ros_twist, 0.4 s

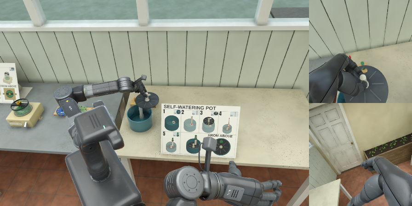R 321 -310 595, 78 26 -56, 36 -93 7, 96, tips 15 -12 123, 21 106 124, 4 106 125, -13 107 122, -28 104 102. L 427 491 245, 40 -19 -89, -45 -89 -1, 7, tips 15 -30 124, 16 -58 126, 7 -45 66, -10 -41 58, -22 -41 53. Base. Camera -38 -465 1173, 35 64 -69, 85 -53 -6

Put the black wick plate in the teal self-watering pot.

right_twist: {linear: {x: -0.001, y: 0.000, z: 0.000}, angular: {x: 0.00, y: 0.00, z: 0.00}}
right_gripper: {position: 0.096}
right_thumb: {thumb_x: 0.000, thumb_y: 0.000, thumb_z: 0.000}
right_index: {index_x: 0.000, index_y: 0.000, index_z: 0.000}
right_middle: {middle_x: 0.000, middle_y: 0.000, middle_z: 0.000}
right_ring: {ring_x: 0.000, ring_y: 0.000, ring_z: 0.000}
right_little: {little_x: 0.000, little_y: 0.000, little_z: 0.000}
left_twist: {linear: {x: -0.108, y: 0.032, z: -0.064}, angular: {x: -0.01, y: 0.02, z: 0.28}}
left_gripper: {position: 0.000}
left_thumb: {thumb_x: 0.000, thumb_y: 0.000, thumb_z: 0.000}
left_index: {index_x: 0.000, index_y: 0.000, index_z: 0.000}
left_middle: {middle_x: 0.000, middle_y: 0.000, middle_z: 0.000}
left_ring: {ring_x: 0.000, ring_y: 0.000, ring_z: 0.000}
left_little: {little_x: 0.000, little_y: 0.000, little_z: 0.000}
cmd_vel: {linear: {x: 0.000, y: 0.000}, angular: {z: 0.000}}
